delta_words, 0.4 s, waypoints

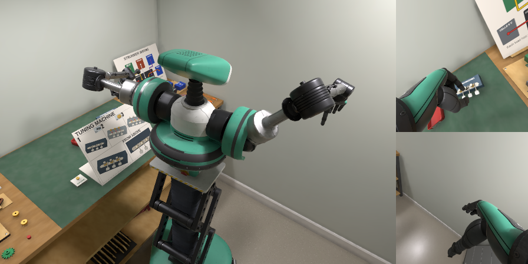R 596 674 988, 0 100 0, 50 0 87, 96, tips 15 -12 123, 21 106 124, 4 106 125, -13 107 122, -28 104 102. L -441 926 1470, 0 100 -2, 88 -1 -48, 8, tips 15 -30 124, 15 -63 126, 6 -44 74, -10 -40 66, -21 -39 60. Base. Camera 1092, 3 62 78, 100 -5 0

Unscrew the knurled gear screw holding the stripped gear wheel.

R right 0 L left 74 down 50 away 3 tipaway 1 ccw 9 close 1t500500500i500500499m500500500r500500500l500500499 B500500500
